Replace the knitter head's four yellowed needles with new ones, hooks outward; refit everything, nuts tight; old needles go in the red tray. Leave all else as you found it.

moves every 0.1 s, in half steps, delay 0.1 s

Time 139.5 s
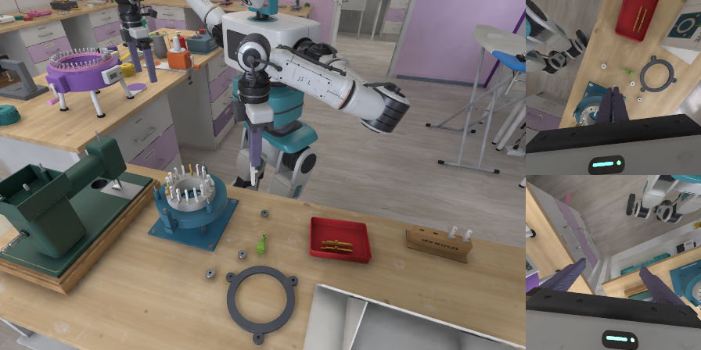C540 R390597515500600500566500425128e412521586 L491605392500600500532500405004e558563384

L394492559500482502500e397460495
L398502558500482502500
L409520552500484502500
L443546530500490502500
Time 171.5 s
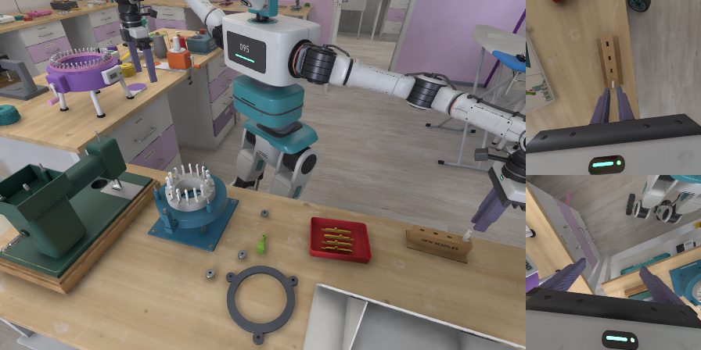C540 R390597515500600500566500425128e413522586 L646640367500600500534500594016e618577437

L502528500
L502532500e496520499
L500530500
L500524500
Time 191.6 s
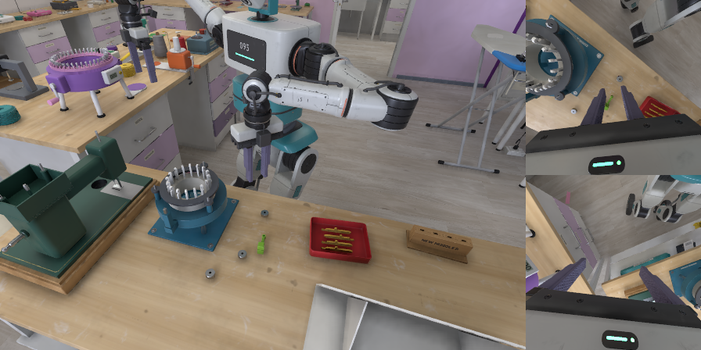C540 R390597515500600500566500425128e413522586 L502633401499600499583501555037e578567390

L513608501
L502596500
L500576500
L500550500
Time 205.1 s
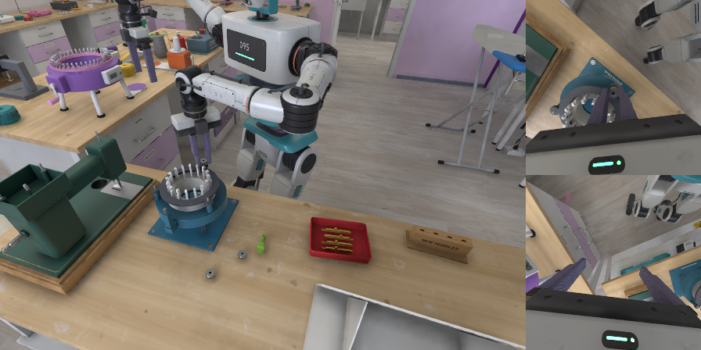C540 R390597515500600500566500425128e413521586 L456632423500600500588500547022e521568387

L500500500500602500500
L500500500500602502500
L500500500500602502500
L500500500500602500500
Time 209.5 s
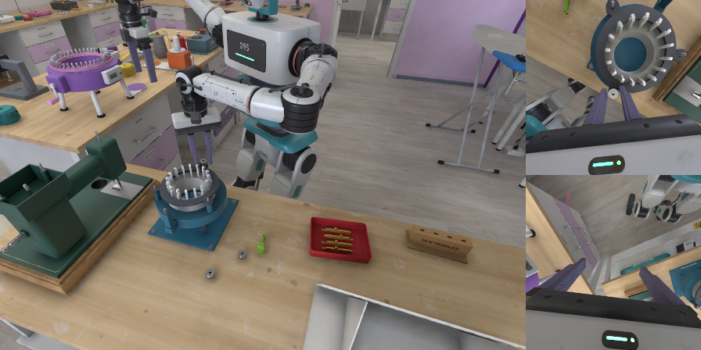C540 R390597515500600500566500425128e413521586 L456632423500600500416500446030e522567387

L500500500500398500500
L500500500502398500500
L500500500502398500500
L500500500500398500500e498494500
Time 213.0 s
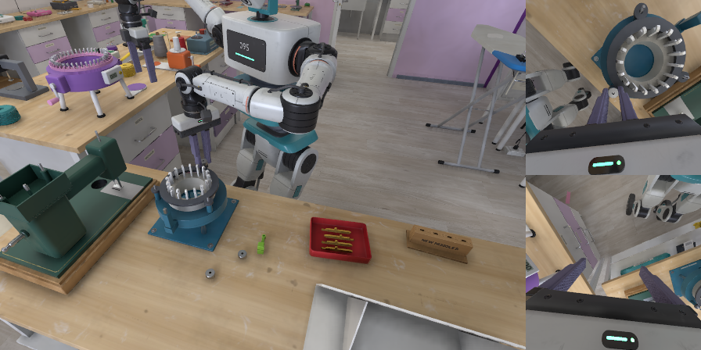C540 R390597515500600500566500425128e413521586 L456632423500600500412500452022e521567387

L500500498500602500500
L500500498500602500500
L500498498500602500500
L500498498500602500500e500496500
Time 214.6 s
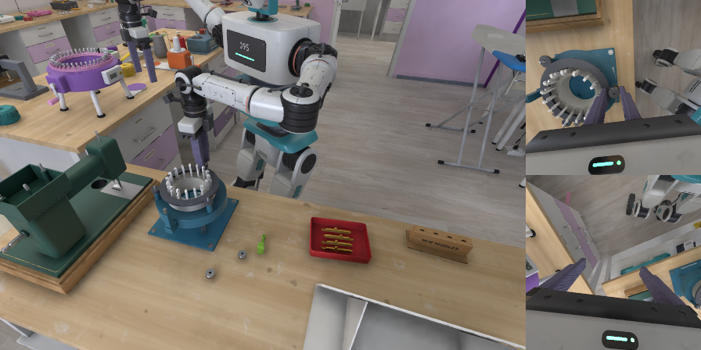C540 R390597515500600500566500425128e413521586 L456632423500600500525500597030e521567387

L500500502500456500500e498492500
L500500500500418500500
L500500500500402500500
L502502500500398500500
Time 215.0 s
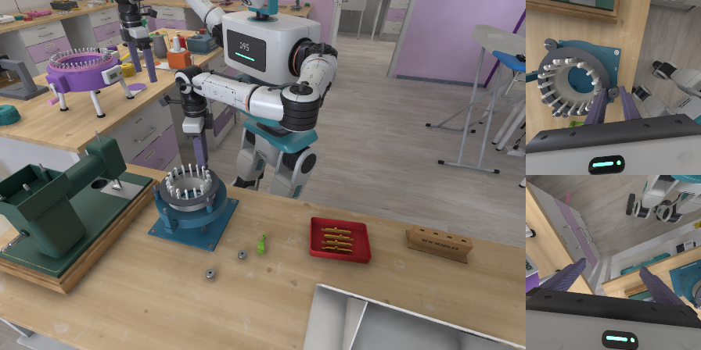C540 R390597515500600500566500425128e413521586 L456632423500600500483500599030e521566387

L502502500500398500500
L500500500500398500500e498494500
L500500500500398500500
L500500500500398500500
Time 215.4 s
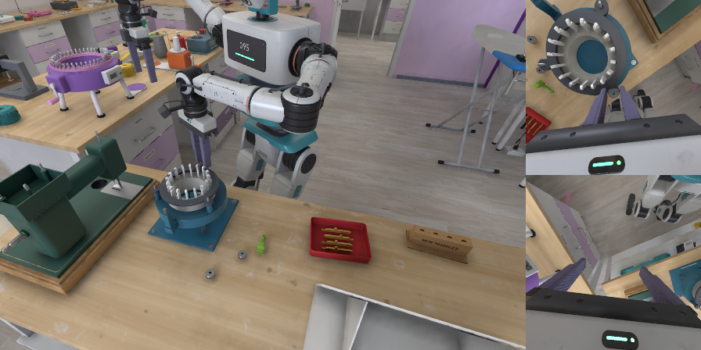C540 R390597515500600500566500425128e413521586 L456632423500600500418500558030e522566387

L500500500500398500500
L500500500500396500500
L500500500500396500500e498494500
L500500500500398500500
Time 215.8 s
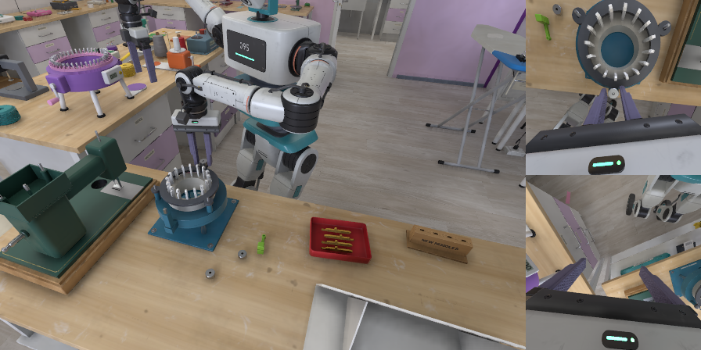C540 R390597515500600500566500425128e413521586 L456632423500600500402500483030e522567387

L500500500500398500500
L500500500500398500500
L500500500500398500500
L500500500502398500500e500498500
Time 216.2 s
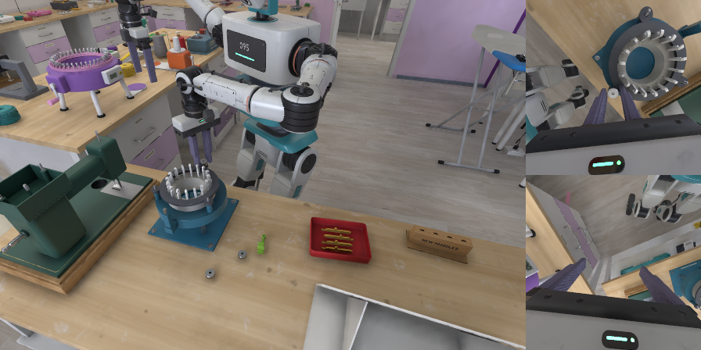C540 R390597515500600500566500425128e413521586 L456632423500600500442499418030e522567387

L500500500502398500500
L500500500500398500500
L500500500500398500500
L500500500500398500500e498494500
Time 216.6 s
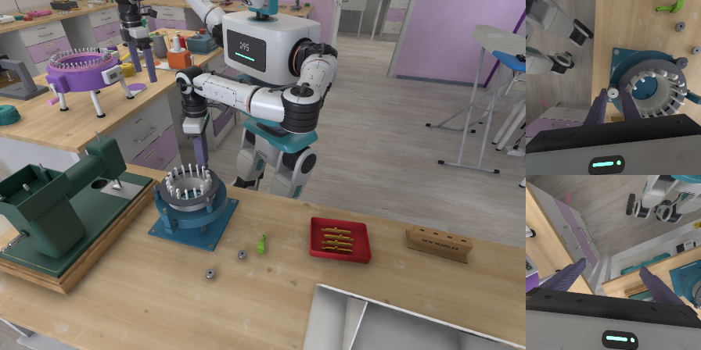C540 R390597515500600500566500425128e413521586 L456632423500600500517500401030e522567387

L500500500500398500500
L500500500500398500500
L500500500502398500500
L500500500502404500500
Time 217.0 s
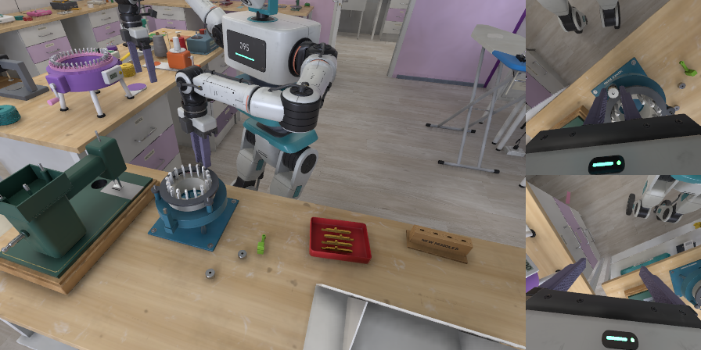C540 R390597515500600500566500425128e413521586 L456632423500600500582500442030e522567387

L500500500500440500500
hold
L500500500500498500500
L500500500500500500470
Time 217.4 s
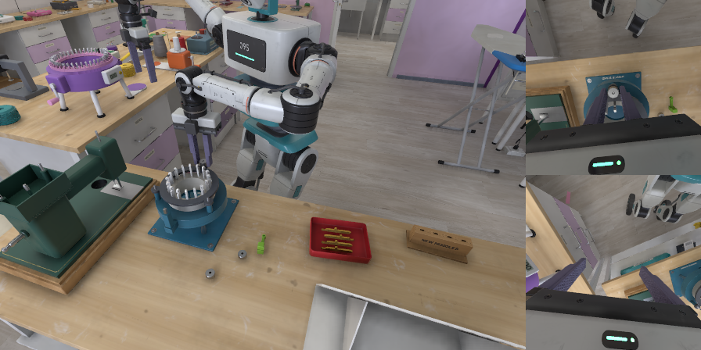C540 R390597515500600500566500425128e413521586 L456632423500600500597500475030e521568387

hold
hold
hold
hold
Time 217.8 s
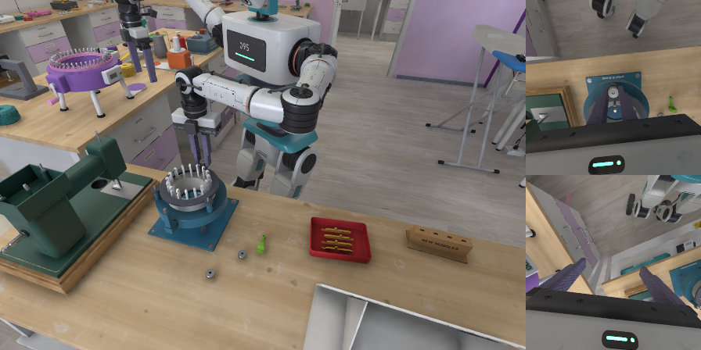C540 R390597515500600500566500425128e413521586 L456632423500600500597500475022e521568387

hold
L500500500500542500500
L500500500500584500500e500496500
L500500500500596500500
L500500500500596500500
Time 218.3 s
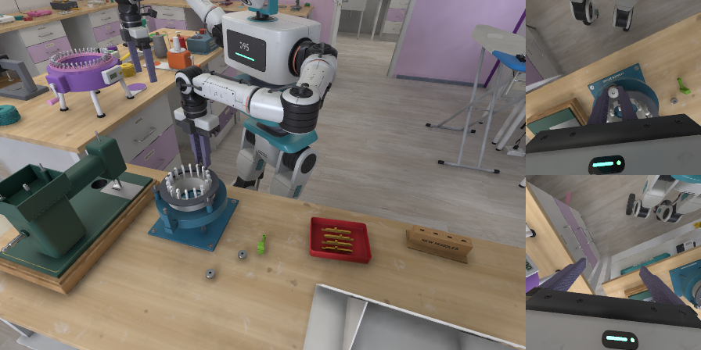C540 R390597515500600500566500425128e413521586 L456632423500600500573500432022e521567387

L500500500500598500500e498494500
L502500500500598500500
L502498500500598500500
L502498500500598500500
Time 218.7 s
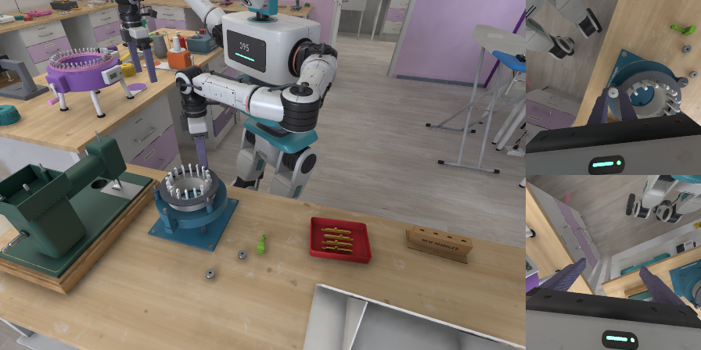C540 R390597515500600500566500425128e413521586 L455632423500600500507500400022e521567387

L502498500500598500500
L502498500500598500500e500496500
L502498498500598500500
L502498498500598500500
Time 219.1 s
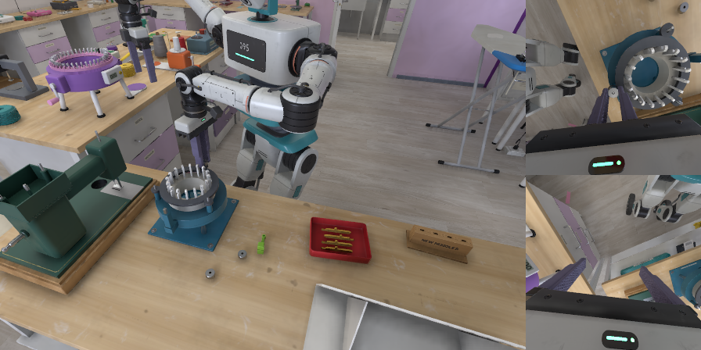C540 R390597515500600500566500425128e413521586 L456633423500600500437500422022e521567387

L502498498500596500500
L502498498500596500500e500496500
L502498498500598500500
L500498498500598500500
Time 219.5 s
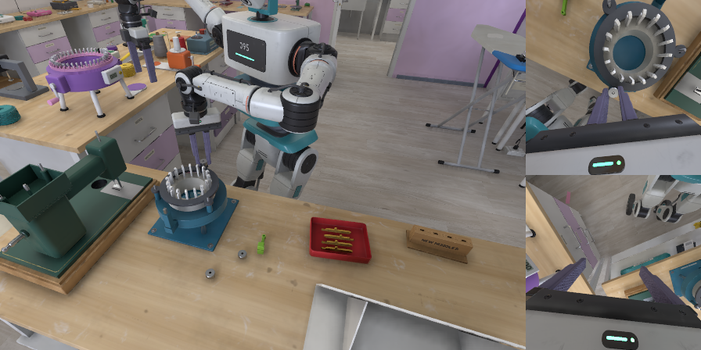C540 R390597515500600500566500425128e413521586 L456633423500600500401500486022e521567387

L500498498500598500500
L499498496500594500500e500496500
L499498496500580500500
L499498496500564500500
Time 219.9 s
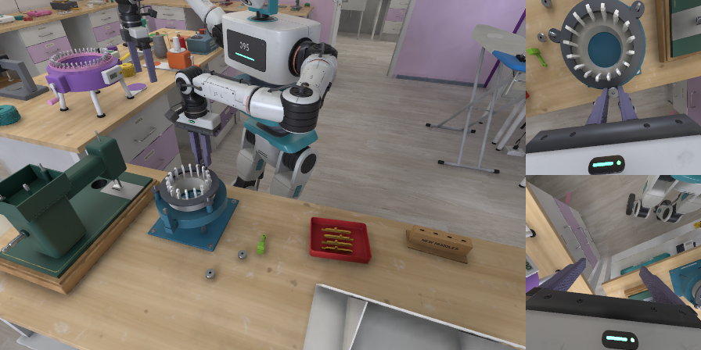C540 R390597515500600500566500425128e413521586 L456633423500600500414500551022e521567387

L500498498500556500500
L500498498498556500500
L500498498498558502500
L500498498500554500500
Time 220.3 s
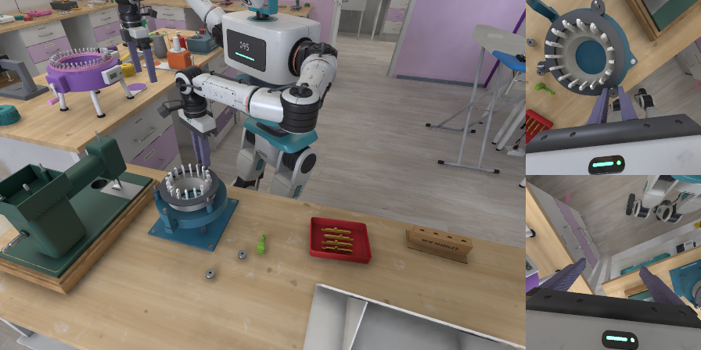C540 R390597515500600500566500425128e413521586 L456633423500600500442500582023e522567387

L500498500500536500500e498492500
hold
hold
hold
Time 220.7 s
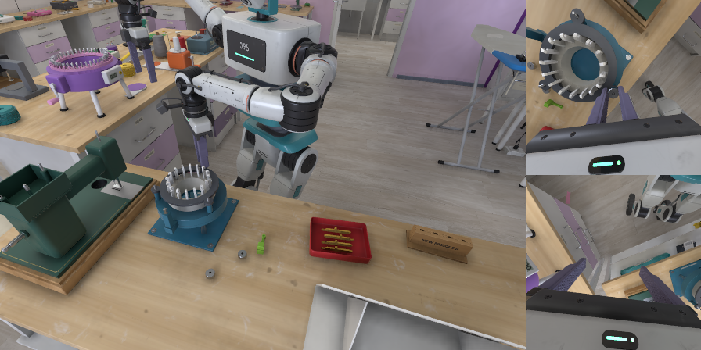C540 R390597515500600500566500425128e413521586 L456632423500600500455500589024e521566387

L502498500500502500510
L502498500500502500507
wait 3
L500500500
hold
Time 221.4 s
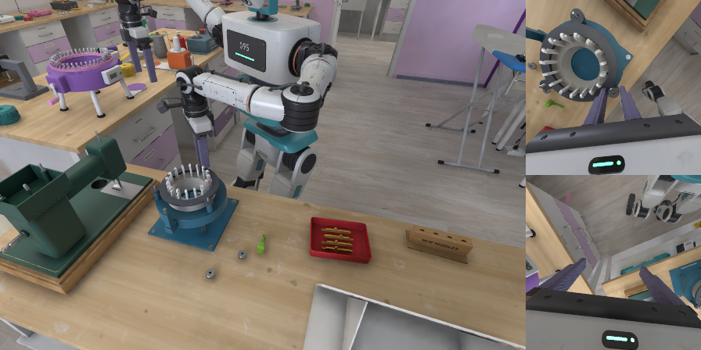C540 R390597515500600500566500425128e413521586 L456632423500600500456500590031e522566387

hold
hold
L500488500
L500474500
L502450498500496500500
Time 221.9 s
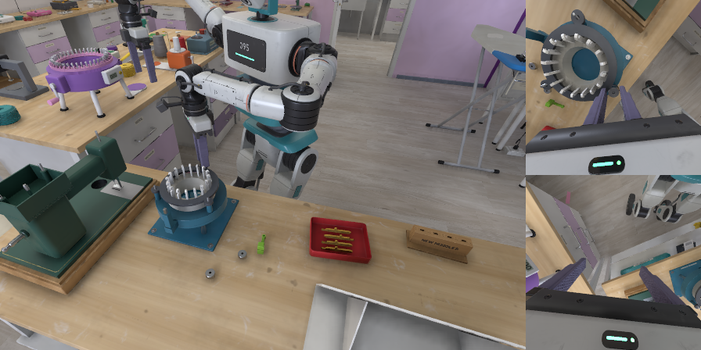C540 R390597515500600500566500425128e413521586 L456630423500600500456500590031e522566387

L506434491500488500506
L521444461500456500500
L538466429502420498500
L548484415502402498500e574492485
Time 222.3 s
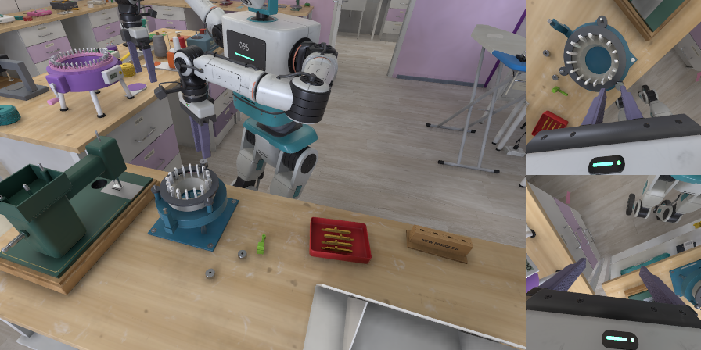C540 R390597515500600500566500425128e413521586 L460618414500600500428500570037e529561385

L547496413500398500500e573494489
L547504413500398500500e570496494
L547508413500400498500
L547518413500400498500
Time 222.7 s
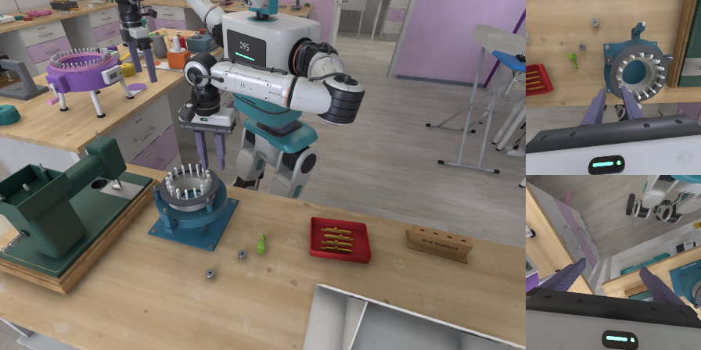C540 R390597515500600500566500425128e413521586 L470618397500600501400499508037e541560383

L549530412500398498500
L549540412498398498500
L547548413498400500500
L546560415498402500500e538516506
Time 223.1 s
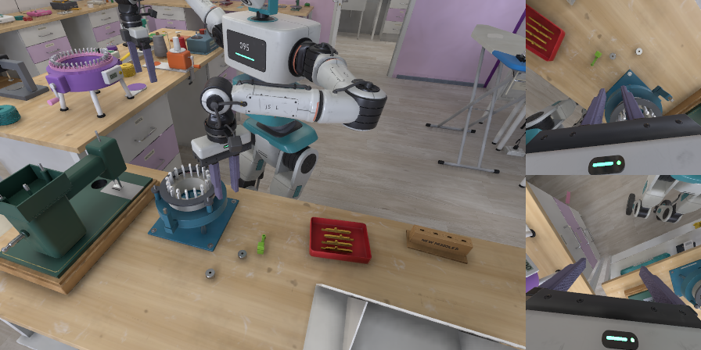C540 R390597515500600500566500425128e413521586 L482627376500600501430500429037e556564384

L543572422500408500500e527514505
L531590443500434500500
L518606468498464498500
L505602487498486498500
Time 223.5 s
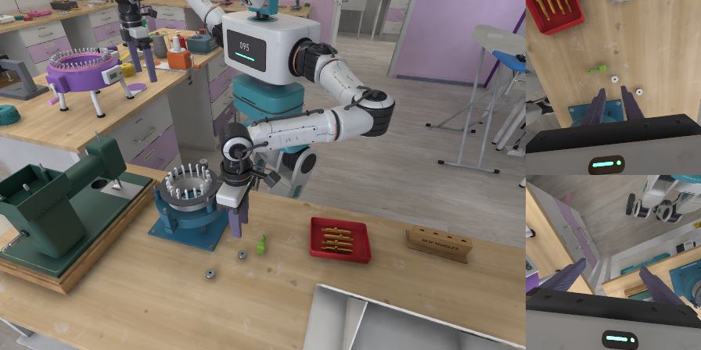C540 R390597515500600500566500425128e413521586 L489646363500600501474501403037e560569384

L500584498
L498556500498500502500
L500534502
L500516500
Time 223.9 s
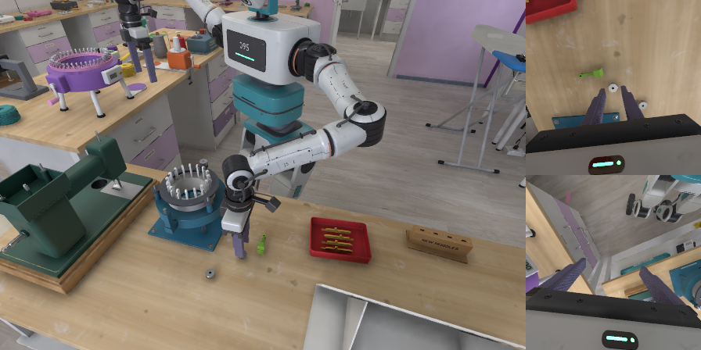C540 R390597515500600500566500425128e413521586 L489660362500600500476500403037e558574385

hold
hold
hold
L500508502
L500516502
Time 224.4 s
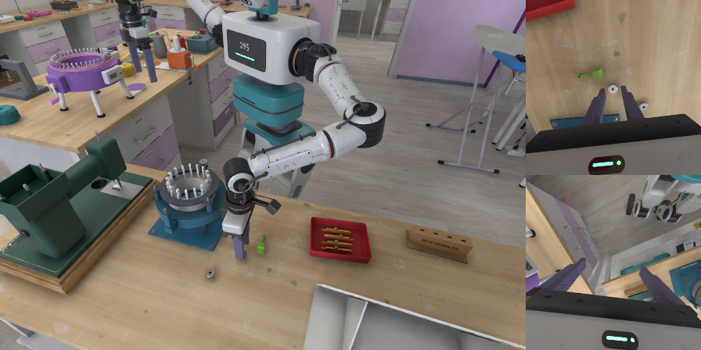C540 R390597515500600500566500425128e413521586 L489661362500600500476500403037e558575385

L502528500
L502534500
L500530500
L500522500
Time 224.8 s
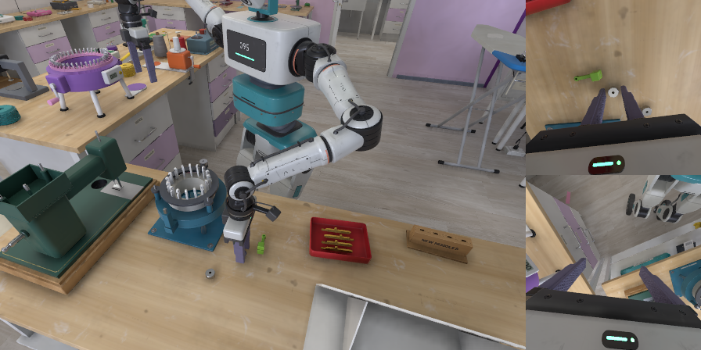C540 R390597515500600500566500425128e413521586 L489668362500600500476500403037e557577385

hold
L500502500
L500500500500500500463
hold
hold
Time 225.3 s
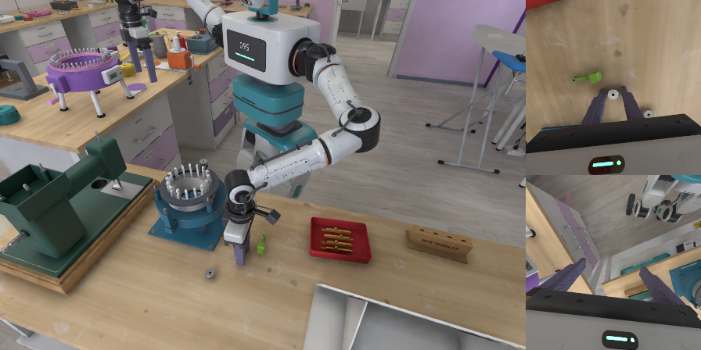C540 R390597515500600500566500425128e413521586 L489669362500600500476500403037e557578385

hold
hold
hold
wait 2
L500490500
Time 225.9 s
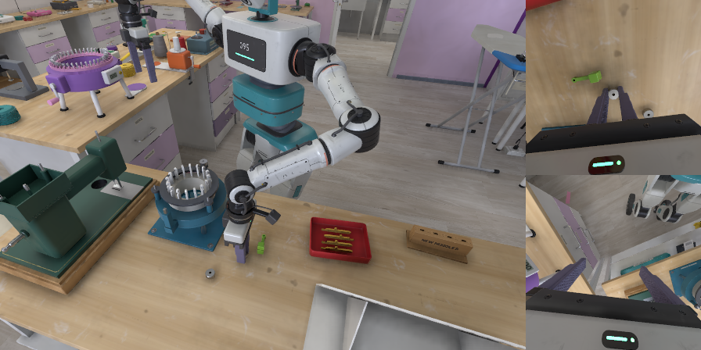C540 R390597515500600500566500425128e413521586 L489669362500600500476500403022e557578385

L500474500
L500452500e508478498
L500432500500496500500e510470498
L493420506500476500500e508474498
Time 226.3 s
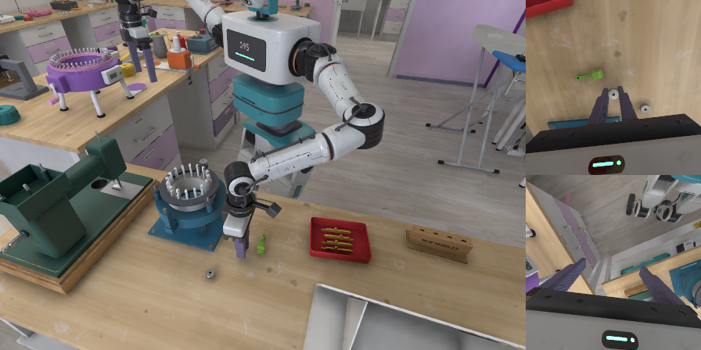C540 R390597515500600500566500425128e413521586 L489661362500600500476500403022e558575385

L486416513502452500500e502474498
L479430517502428498500
L476444521502410498500
L474452524500402500500
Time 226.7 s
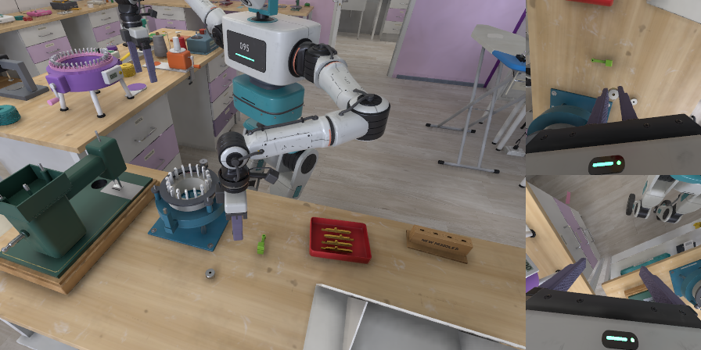C540 R390597515500600500566500425128e413522586 L485644366500600500528500404022e557569384

L472450522500402500500
L472448522500402500500e479480496
L472448524502402500500
L472454524502402500500
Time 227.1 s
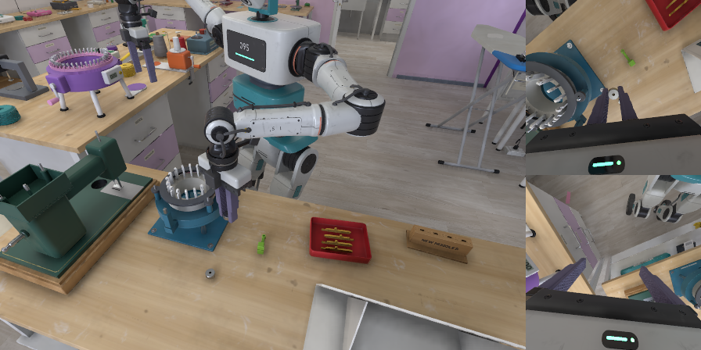C540 R390597515500600500566500425128e413521586 L479632371500600500586500449022e553565383

L474462522500402500500
L474468522500402500500
L474474524500402500500e480484500
L472476524500402500500
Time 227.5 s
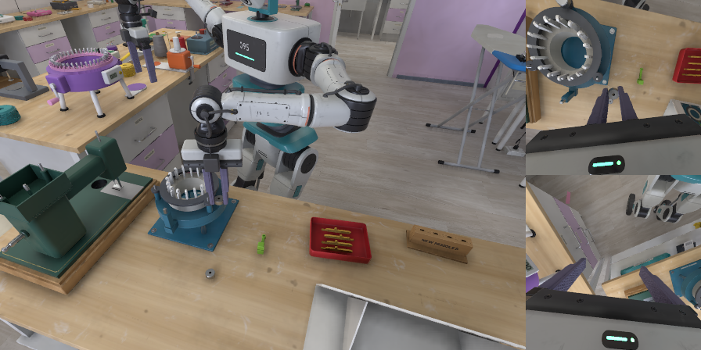C540 R390597515500600500566500425128e413521586 L473625376500600500598500522022e547563383

L472478524500402502500
L474480522500402502500
L476486521500406500500
L481510516500428500500e480498500
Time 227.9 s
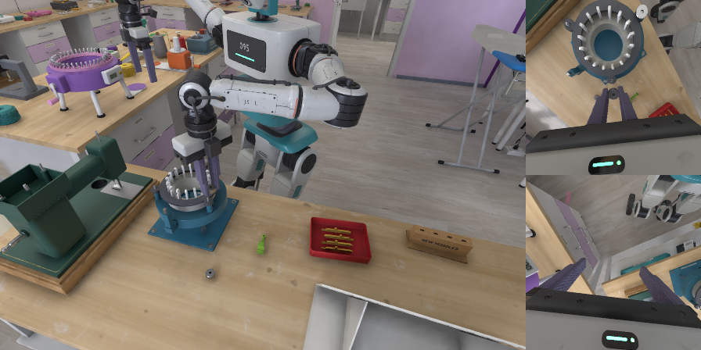C540 R390597515500600500566500425128e413522586 L467621381500600500558500582022e542561383

L488534511500456500500e490506500
L495538503500480502500
L498528500
L500512500
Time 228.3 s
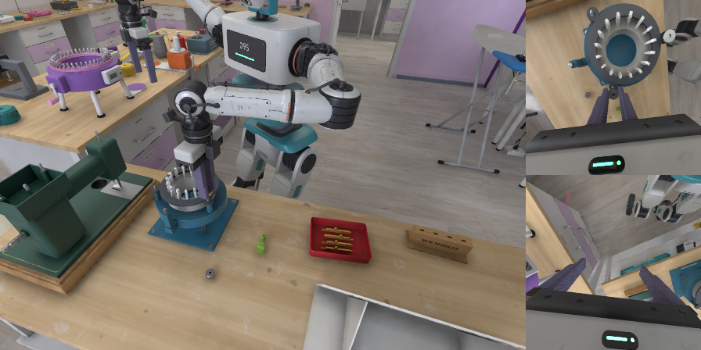C540 R390597515500600500566500425128e413521586 L465627382500600500540500592022e541563383

hold
hold
L496504503
L495508503
L495512503500498498500
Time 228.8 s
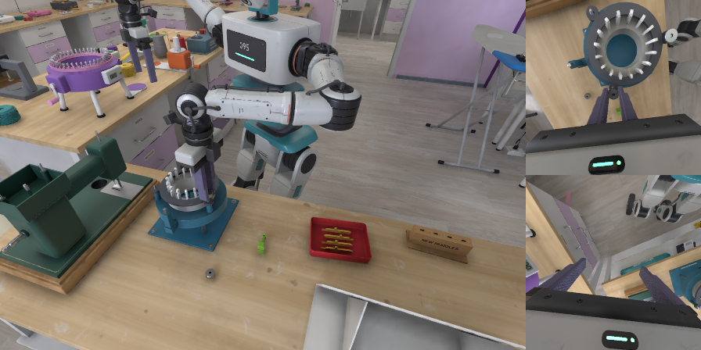C540 R390597515500600500566500425128e413521586 L465629383500600500540500592022e540564383

L498512500
hold
L500504500
hold
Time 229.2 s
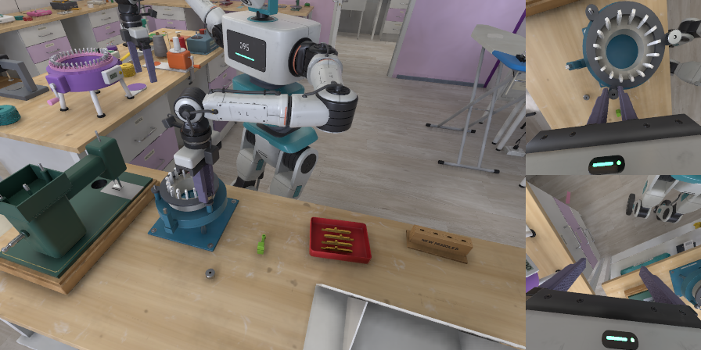C540 R390597515500600500566500425128e413521586 L465631383500600500539500592022e540564383

hold
L500506500
L500512500500508500500
L500510500500546500500
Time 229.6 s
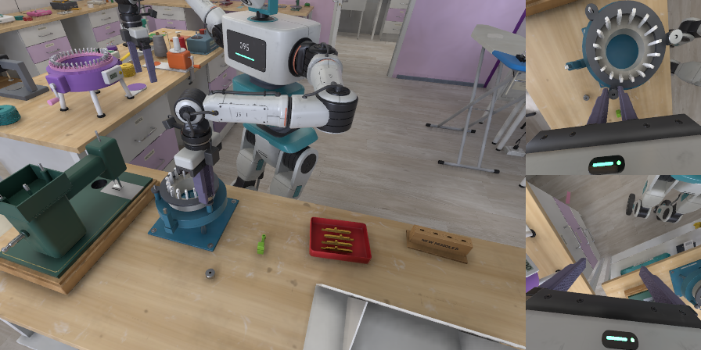C540 R390597515500600500566500425128e413521586 L465632383500600500541500591022e540565383

L500502500500584500500
L498500500500602500500e500498498
L498500500500604500500
L498500500500604500500
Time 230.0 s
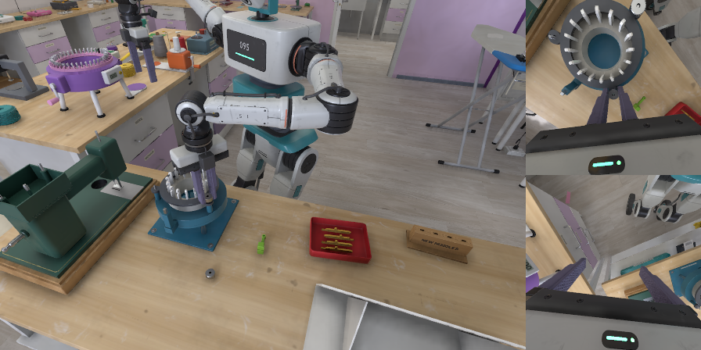C540 R390597515500600500566500425128e413521586 L465632383500600500591500542022e540565383

L498500498500606500500e502498500
L496500499500606500500
L496500499500604500500
L496500499500604500500
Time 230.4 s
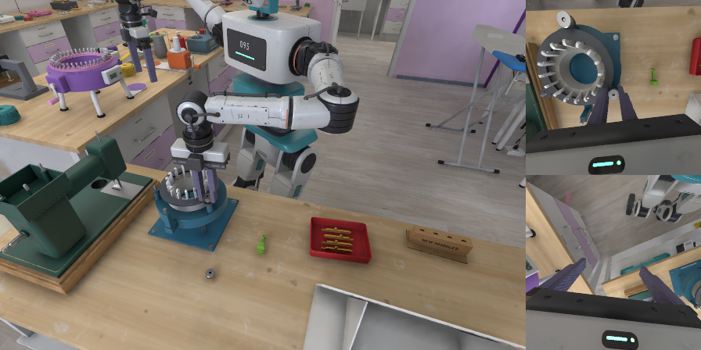C540 R390597515500600500566500425128e412521586 L465632383500600500593500464022e540566383

L494500499500606500500e498496498
L494500499500606500500
L494500499500606500500
L492500500500606500500
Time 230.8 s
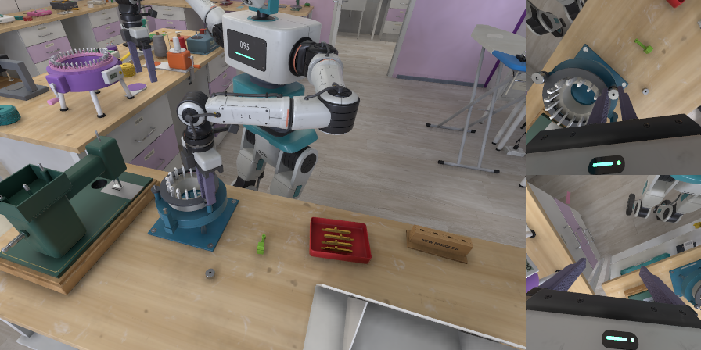C540 R390597515500600500566500425128e412521586 L466632383500600500538500408022e540566383

L492500502500606502500e498496498
L492500502500606502500e498496500
L492500502500606502500e496500499
L491500504500604502500e498498502
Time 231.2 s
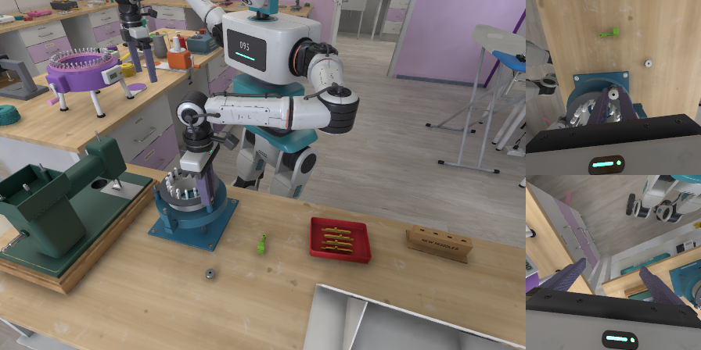C540 R390597515500600500566500425128e413521586 L466632382501600500460500408022e540565383

L491500504500604502500
L493500506502606502500
L493500506502606502500
L493500506502606500500
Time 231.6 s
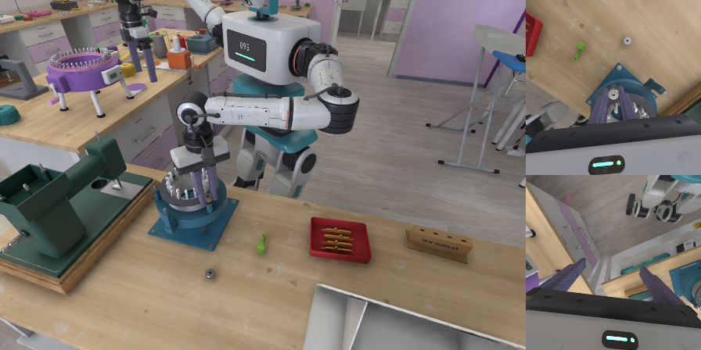C540 R390597515500600500566500425128e413521586 L465633382500600499406500465022e540566383

L493498507502606500500e496498499
L495498507502606500500e498496500
L495498507502606500500
L495498507502606500500
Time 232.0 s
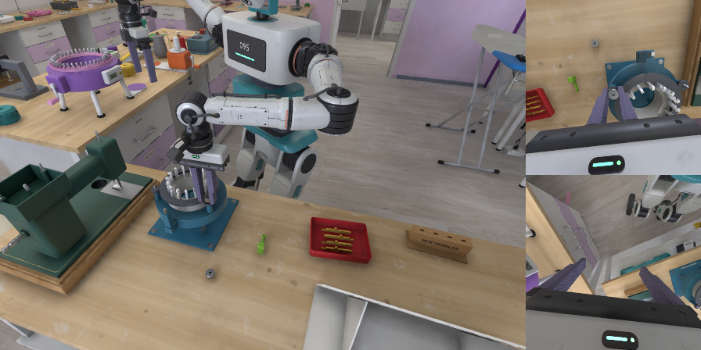C540 R390597515500600500566500425128e413521586 L465633382500600499410500543022e540566383

L497498507502606500500e498498498
L497498507502606500500
L499498506502598500510
L499498504502560500508
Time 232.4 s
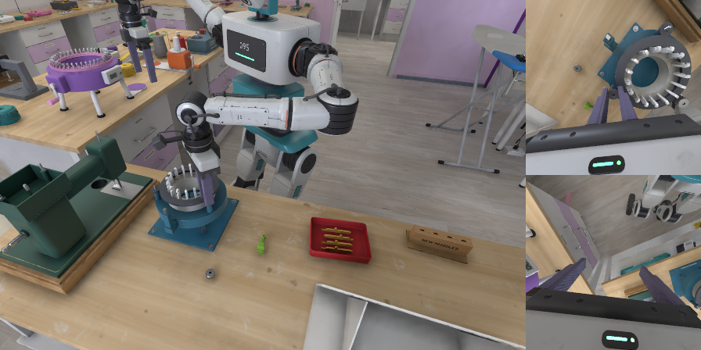C540 R390597515500600500566500425128e413521586 L465633383500600500467500594022e540566383

L499498504502522500500
hold
hold
L500500500500498498500
